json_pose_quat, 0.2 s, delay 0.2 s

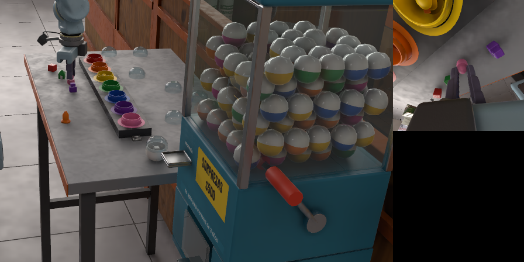R 409 289 32, 0 0 -100, -43 -90 0, 15. Base. Camera 111 -1442 703, 34 83 -43, 94 -34 8
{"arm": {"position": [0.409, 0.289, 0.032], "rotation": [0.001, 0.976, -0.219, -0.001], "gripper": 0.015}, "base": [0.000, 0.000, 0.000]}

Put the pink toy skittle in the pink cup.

{"arm": {"position": [0.410, 0.285, 0.041], "gripper": 0.012}}
